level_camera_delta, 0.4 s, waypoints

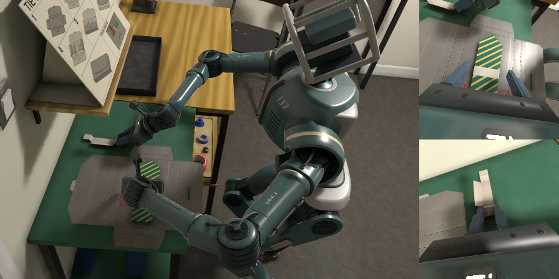R -208 967 931, -76 65 5, 8 1 100, 23. L -96 940 726, 1 71 70, 100 0 -2, 83. Base. Camera 989, 7 71 70, 99 -10 0

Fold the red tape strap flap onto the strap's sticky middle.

R527485533501473495495 L517501557500500500482 B500500500
